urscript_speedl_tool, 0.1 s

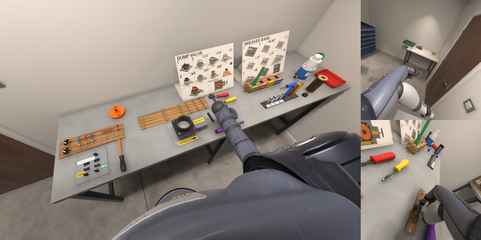R 294 734 479, 5 100 2, 93 -5 37, 0, tips 15 37 124, 16 56 126, 6 44 67, -10 40 59, -21 40 54. L -506 152 99, -65 54 53, 63 0 78, 96, tips 15 12 123, 21 -106 124, 4 -106 125, -13 -107 122, -28 -104 102. Base. Head -22 57. Camera 1615, 0 84 54, 100 0 0

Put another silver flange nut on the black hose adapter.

speedl(in_tool([0.004, -0.016, -0.135, -0.04, 0.13, -0.15]), a=5) # right
rq_move(255) # right
set_thumb([0.000, 0.000, 0.000]) # right
set_index([0.000, 0.000, 0.000]) # right
set_middle([0.000, 0.000, 0.000]) # right
set_ring([0.000, 0.000, 0.000]) # right
set_little([-0.002, 0.007, -0.012]) # right
speedl(in_tool([0.000, 0.000, 0.000, 0.00, 0.00, 0.00]), a=5) # left
rq_move(0) # left
set_thumb([0.000, 0.000, 0.000]) # left
set_index([0.000, 0.000, 0.000]) # left
set_middle([0.000, 0.000, 0.000]) # left
set_ring([0.000, 0.000, 0.000]) # left
set_little([0.000, 0.000, 0.000]) # left
set_base([0.000, 0.000, 0.00])
set_head([0.00, 0.00])
